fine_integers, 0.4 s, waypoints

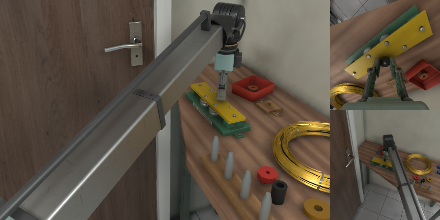R 835 578 64, 1 0 -100, 55 83 0, 24. Base. Camera 355 -196 519, 31 81 -50, 93 -36 0
83545,57777,6410,9062,30022,13,2435,0,0,0

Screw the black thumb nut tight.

83359,57849,6410,23062,21332,75,31,-43,0,3
